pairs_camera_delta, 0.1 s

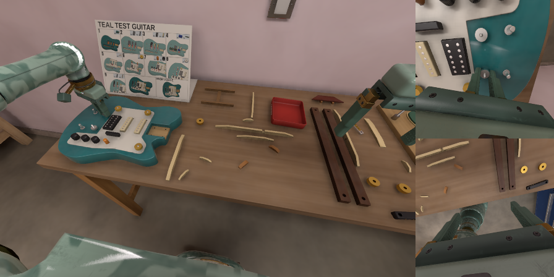R 317 -10 307, 0 62 79, 98 14 -11, 110. L -404 -102 634, 0 62 79, -89 -36 29, 19. Base. Head 10 52. Camera 1356, 0 -62 -79

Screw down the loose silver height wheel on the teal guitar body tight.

R: position x=+0 y=+0 z=+0 | L: position x=+0 y=-1 z=+0 rotation rx=+0.1 ry=+0.3 rz=+0.2 grip=-19 | base forward=+0 left=+0 turn_left=+0.0 | head pan=-0.1 tilt=+0.1
